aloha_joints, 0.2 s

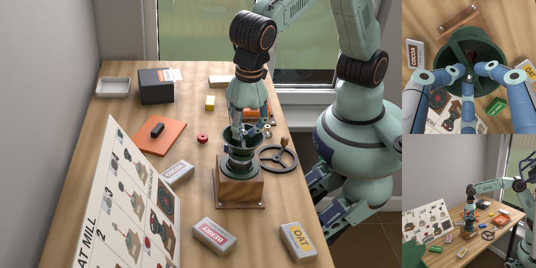R joints -33 17 81 -6 74 -75, 429 270 184, 0 0 -100, -33 94 0, 15, tips 0 -14 146, 15 8 146, -15 7 147. Torso joints 216. Base. Camera 725 1061 792, -19 -78 -59, -98 22 3
[-0.579, 0.299, 1.417, -0.102, 1.283, -1.305, 0.11, 0.000, -0.014, 0.146, 0.015, 0.008, 0.146, -0.015, 0.007, 0.147, 0.216, 0.000, 0.000, 0.000]

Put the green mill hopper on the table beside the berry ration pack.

[-0.587, 0.286, 1.352, -0.100, 1.364, -1.306, 0.00, 0.000, -0.001, 0.140, -0.002, -0.001, 0.137, 0.005, -0.003, 0.136, 0.216, 0.000, 0.000, 0.000]
